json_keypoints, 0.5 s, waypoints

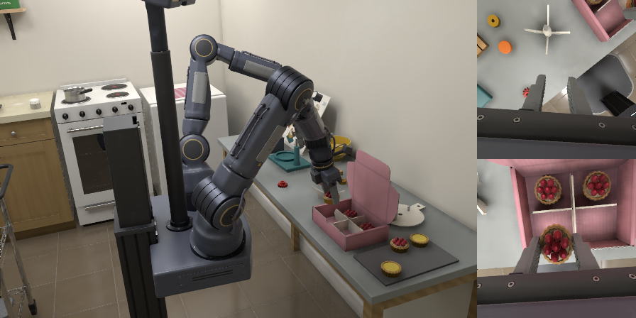R 465 -36 118, 26 3 -97, 8 -100 -1, 43. L 455 186 242, 16 -13 -98, -64 -77 0, 30. Base. Camera -111 -1188 786, 21 90 -38, 97 -25 -5
{"right": {"points": [434.0, -39.0, 234.3, 462.5, -4.5, 118.6, 467.8, -67.0, 118.3]}, "left": {"points": [435.7, 202.7, 359.5, 439.1, 167.4, 242.1, 470.9, 205.6, 242.1]}, "base": [0.0, 0.0, 0.000]}

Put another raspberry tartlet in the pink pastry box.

{"right": {"points": [442.4, -25.5, 151.2, 470.9, 8.1, 35.4, 476.1, -52.9, 35.2]}, "left": {"points": [436.3, 203.0, 359.1, 439.7, 167.8, 241.8, 471.5, 205.9, 241.8]}, "base": [0.0, -0.1, 0.000]}
